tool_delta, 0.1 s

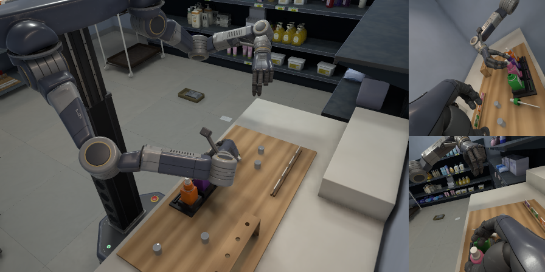R -6 660 738, -51 62 59, 76 -1 65, 36, tips 15 22 124, 24 72 125, 6 72 125, -10 41 64, -22 40 58. L 168 579 978, -4 95 -31, 13 31 94, 39, tips 15 -20 124, 24 -74 125, 7 -74 125, -10 -41 66, -22 -39 59. Base. Camera 803, -3 63 78, 100 5 0

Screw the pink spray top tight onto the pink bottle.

R523479474499493498499t500500500i500500500m500500500r500500501l500500500 L526463521494494480501t500500500i500500500m500500500r500499500l501500499 B500500500
